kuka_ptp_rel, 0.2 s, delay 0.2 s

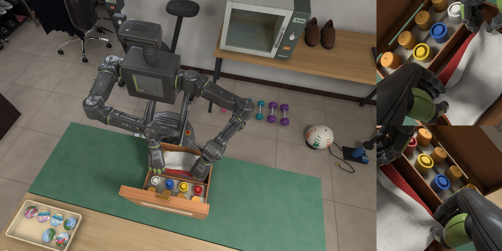R joints 98 -7 -92 78 70 -74 69, 468 183 820, -10 0 -99, 92 37 -10, 15, tips 15 33 124, 20 62 125, 4 63 125, -12 60 122, -28 64 110. L joints 95 70 -86 95 99 -85 10, 437 356 828, -43 -2 -90, -86 32 40, 14, tips 15 -33 124, 21 -62 125, 4 -62 125, -12 -62 122, -28 -62 110. Torso joints 229. Base. Camera 861 398 1864, -53 -12 -84, -24 97 1

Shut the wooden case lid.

R: PTP_REL {A1 0.29, A2 -0.09, A3 0.39, A4 -0.67, A5 0.40, A6 -0.19, A7 -0.72}
R: GRIP(18.6)
L: PTP_REL {A1 0.35, A2 -0.53, A3 0.40, A4 -0.91, A5 -0.05, A6 -0.17, A7 -0.38}
L: GRIP(19.2)
L: SET_index({index_x -0.3, index_y 1.0, index_z -0.1})
